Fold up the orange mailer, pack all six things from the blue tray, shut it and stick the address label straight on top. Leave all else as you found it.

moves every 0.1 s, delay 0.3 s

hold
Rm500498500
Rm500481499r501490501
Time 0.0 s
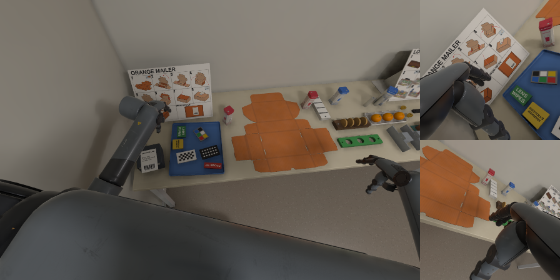C560 R651665303499600500521501598096t517487622i529606624m506607625r482607621e604602204 L448663368500600500479499402096t517513622i529394623m506393625r482393621e424619258

Rm500456486r504458495
Ri500499500m500445464r505437468
Rm500460458r503450449
Rm500483470r501478455
hold
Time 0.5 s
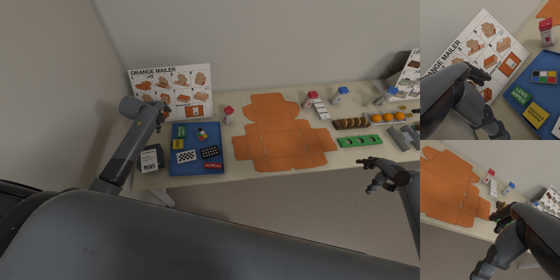C560 R651665303499600500521501598079t517487622i529605624m506561609r486562613e604602204 L448663368500600500479499402096t517513622i529394623m506393625r482393621e424619258

Rm500499494r500500492
Rm500500495
R497499503500499500500m500500497
R488495515501496501500
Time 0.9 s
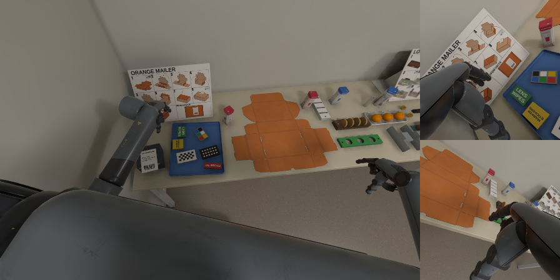C560 R651665303499600500521501598071t517487622i529605624m506544578r487540568e604602204 L448663368500600500479499402096t517513622i529394623m506393625r482393621e424619258

R472488534503491502500
R453479551504485502500e511498523
R433470563504479502500e516494531
R418463565504474502500e517492539
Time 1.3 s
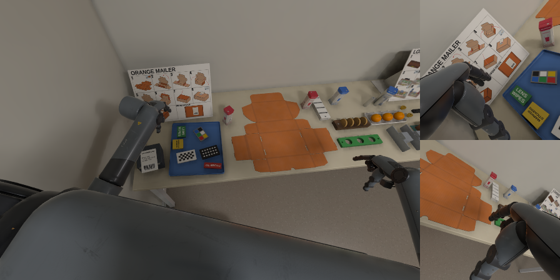C560 R645662311498600502515499599071t517487622i529605624m506544575r487540567e605602207 L448662368500600500479500402096t517513622i529394623m506393625r482393621e424619259

R407459560504471502500e516490544
R402458547503470501500e516485545
R403460531501469499500e515481544
R411464516500471498500e514479541
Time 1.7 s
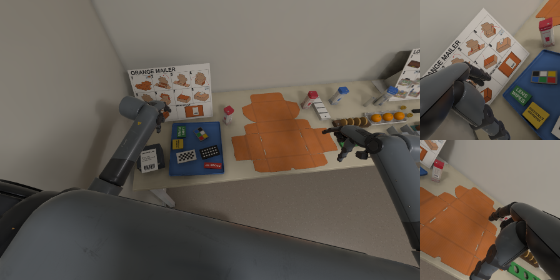C560 R612648337494600506479493597071t517487622i529605624m506544575r487540567e612599222 L448663368500600500479499402096t517513622i529394623m506393625r482393621e424619258

R424471503499474497500e511478536
R441479494498478496500e509479529
R456486491497482497500e506481523
R471492491498488498500e504487515
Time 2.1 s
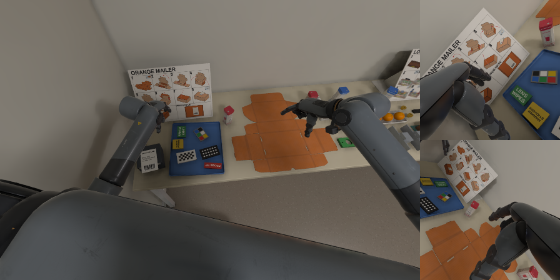C560 R575633345496600503441495580071t517487622i529605624m506544575r487540567e617590240 L448663368500600499479499402096t517513622i529394623m506393625r482393621e424619258

R485495494499493499500e502492508
hold
hold
R500500500
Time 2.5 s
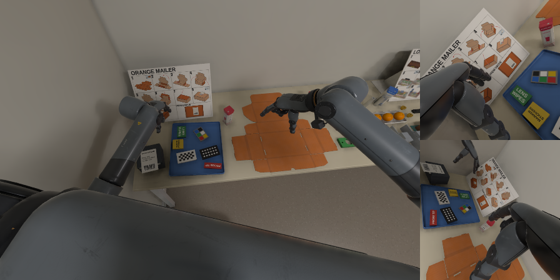C560 R561628342500600500426500567071t517487622i529605624m506544575r487540567e619585247 L448663368500600499479499402096t517513622i529394623m506393625r482393621e424619258

hold
hold
B500500496
B500500488
B501500478
